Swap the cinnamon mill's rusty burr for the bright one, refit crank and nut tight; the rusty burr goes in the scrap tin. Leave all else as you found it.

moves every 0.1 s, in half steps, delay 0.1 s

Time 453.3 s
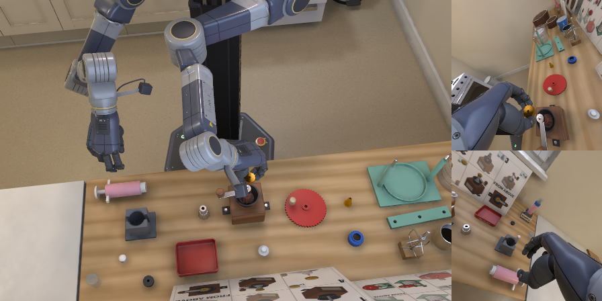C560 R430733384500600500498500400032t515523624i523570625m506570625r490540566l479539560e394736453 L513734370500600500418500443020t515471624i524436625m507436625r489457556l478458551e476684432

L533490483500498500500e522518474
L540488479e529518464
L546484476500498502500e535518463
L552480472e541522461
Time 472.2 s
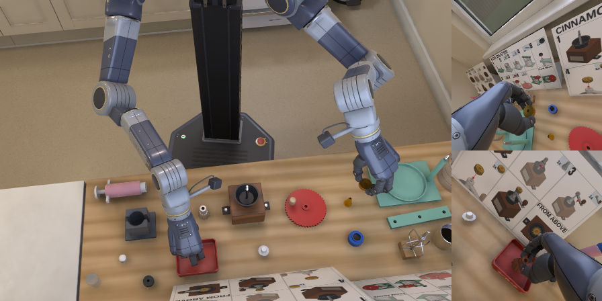C560 R477772336500600500529500404009t515536624i524561625m505558624r490543556l478542551e423725425 L578723361500600500435500576020t515470624i524435625m506435625r489457556l478458551e592715439

hold
hold
R498500502
Rt501510497i498493498m501496499
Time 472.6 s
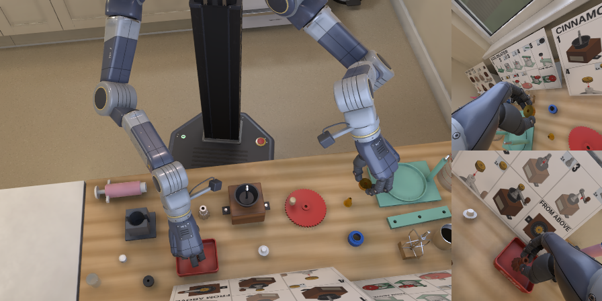C560 R477772336500600500529500404009t514536624i524561625m505558624r490543556l478542551e423725425 L578723361500600500435500576020t515470624i524435625m506435625r489457556l478458551e592715439

Rt500503499i499498499m500499500
Rt500499500i500501500m500501500
Rt500498500i500502500m499502500
Rt500497500i500503500m500504500
Rt500496500i500504500m500505500 Lt500489497i499507498
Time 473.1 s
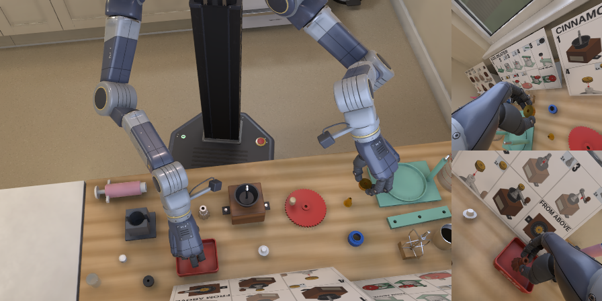C560 R477772336500600500529500404013t514533624i524563625m505560624r490543556l478542551e423725425 L578723361500600500435500576020t515470624i524435625m506435625r489457556l478458551e592715439

R498494502t500491500i500508500m500508501r500498503l500498504
R498468504i500506500m501507501r500497504l500499503
R498436504m501505501r500498507l501498506
R498412502t501498500l501500503
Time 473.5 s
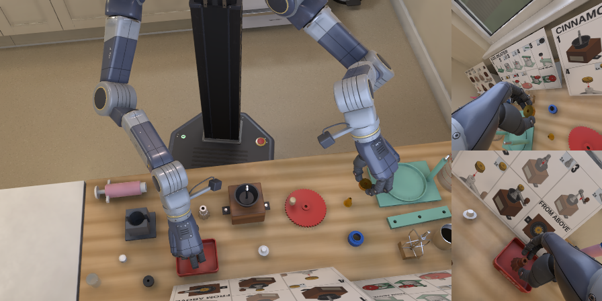C560 R477768337500600500529500404029t514525624i524570625m506568625r490541560l478541554e422724424 L578723361500600500435500576020t515470624i524435625m506435625r489457556l478458551e592715439

R498402504r500500504l500500503
R499398510m500501500r500500502l500500502
R502402522r500500502e492466479
R504420546502496500500e483480491
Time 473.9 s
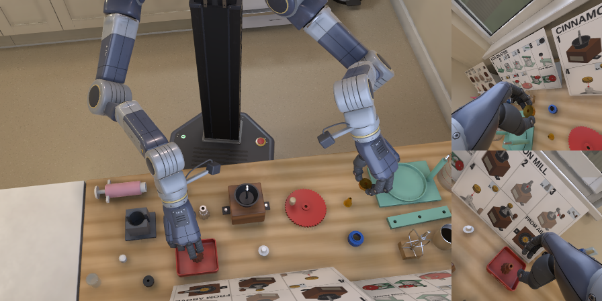C560 R477746338500600499529499404032t515524624i524570625m506570625r490540565l478540558e420717420 L578723361500600500435500576020t515470624i524435625m506435625r489457556l478458551e592715439

R506442573502492500500l500500501e479502506
R509472591500490500500e478524520
R510502597500490500500e480538530
R509536587502492500500l501499501
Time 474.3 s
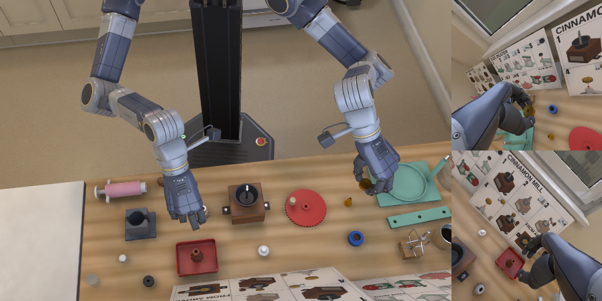C560 R479736354500600499535499406032t515524624i524570625m506570625r490540566l478540559e415722425 L578723361500600500435500576020t515470624i524435625m506435625r489457556l478458551e592715439

R509564569502494500500
R505584542502496500500
R500592520
R499578508
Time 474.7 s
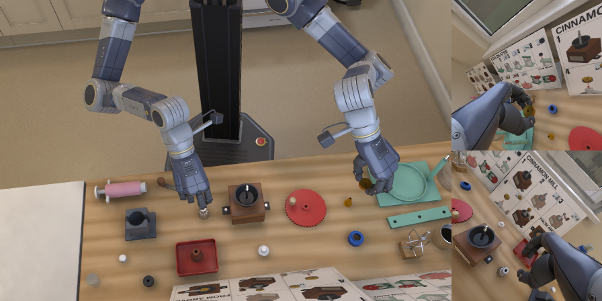C560 R481751366500600500538500408032t515524624i524570625m506570625r490540566l479539560e414733435 L578723361500600500435500576020t515470624i524435625m506435625r489457556l478458551e592715439

R500556504
R498528502
R498508504
hold
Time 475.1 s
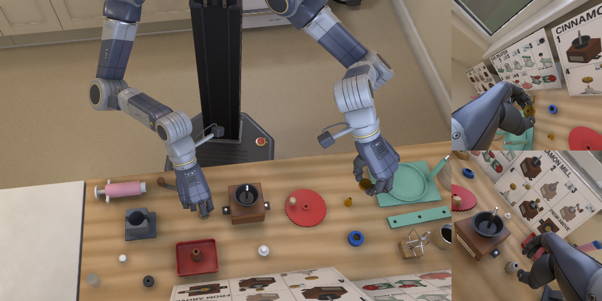C560 R481761367500600500538500408032t515524624i524570625m506570625r490540566l479539560e414737439 L578723361500600500435500576020t515470624i524435625m506435625r489457556l478458551e592715439

hold
R498524502e496504506
R498548502e497510516
R498552502e501514518
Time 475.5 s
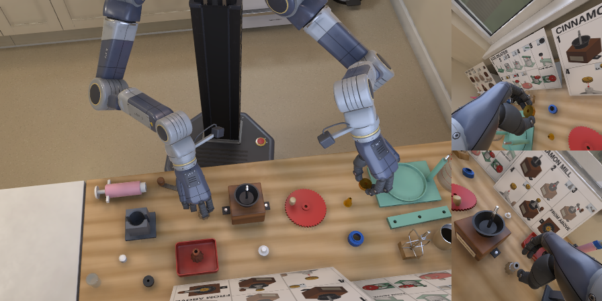C560 R481767367500600500538500408032t515524624i524570625m506570625r490540566l479539560e414738441 L578723361500600500435500576020t515470624i524435625m506435625r489457556l478458551e592715439

R500542504
R498524502
hold
R498500502
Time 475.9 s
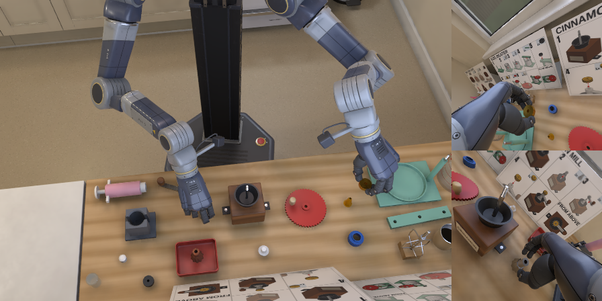C560 R481773367500600500538500408032t515524624i524570625m506570625r490540566l479539560e414740443 L578723361500600500435500576020t515470624i524435625m506435625r489457556l478458551e592715439

hold
Rt500503500i500496500m500496500
Rt500511500i500489500m500488500
Ri500489500m500488500
Rt500509500i500495500m500495500
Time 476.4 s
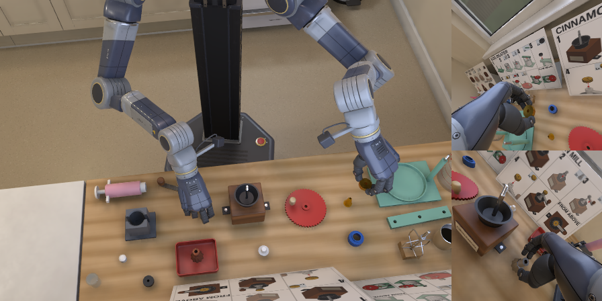C560 R481773367500600500538500408018t515530624i524563625m506563626r490540566l479539560e414740443 L578723361500600500435500576020t515470624i524435625m506435625r489457556l478458551e592715439

Rt500501500i500495500m500496500
Rt500504498i499498499m500497498l500500499
Rt501510496i499494498m500494497r500500497l500500497
Rt502516494i499493497m499493496l501500497
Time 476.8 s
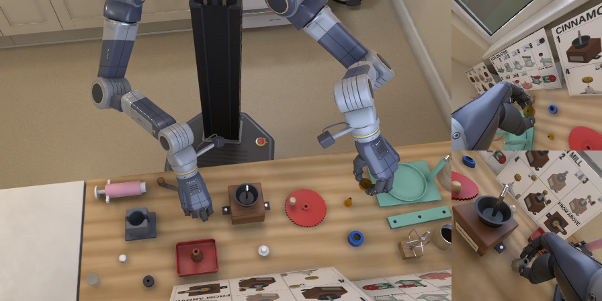C560 R481773367500600500538500408012t515532624i524559625m506559625r490540566l479539559e414740443 L578723361500600500435500576020t515470624i524435625m506435625r489457556l478458551e592715439

Rr500500497
R498492502i498493497m500492497r500500497l501501497
R498468502t501514496
R498438502i498493498m500492497r500500497l500500498
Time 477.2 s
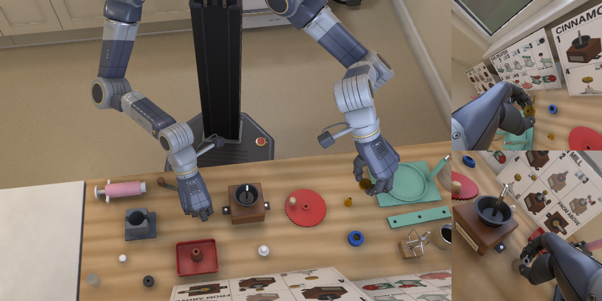C560 R481772367500600500538500408009t516534623i524559625m506559625r490540562l479540555e414739442 L578723361500600500435500576020t515470624i524435625m506435625r489457556l478458551e592715439

R500416502r500500497l500500498
R500404502
R500398504e496458454
R502400504i499492497r500501498l500501498e500452452
